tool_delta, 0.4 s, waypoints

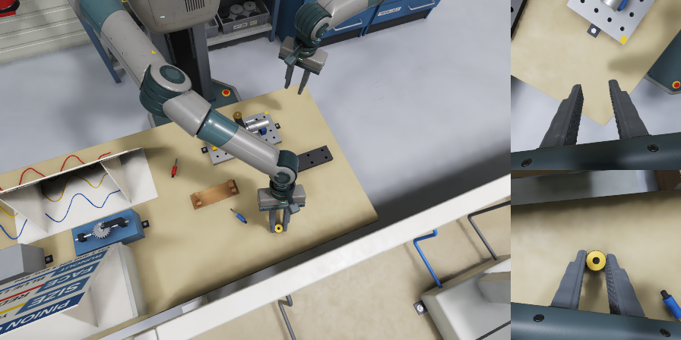R 124 925 184, 5 91 -40, -99 0 -12, 27. L 172 795 621, 0 100 0, -89 0 45, 36. Camera 942, 5 93 38, 100 -6 0

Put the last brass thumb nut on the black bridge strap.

R523503427501499497490 L500500500
